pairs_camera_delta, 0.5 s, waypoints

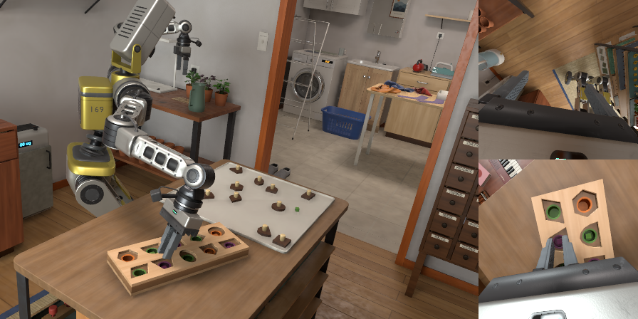R -183 228 1060, -42 90 11, -60 -37 71, 17. L -288 -447 2130, -13 92 36, 37 39 -84, 110. Base. Camera 690, 13 -92 -36

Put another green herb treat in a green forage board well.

R: position x=+62 y=-37 z=+61 rotation rx=+2.3 ry=-23.0 rz=-8.4 | L: position x=+1 y=+0 z=+0 | base forward=+0 left=+0 turn_left=+0.0
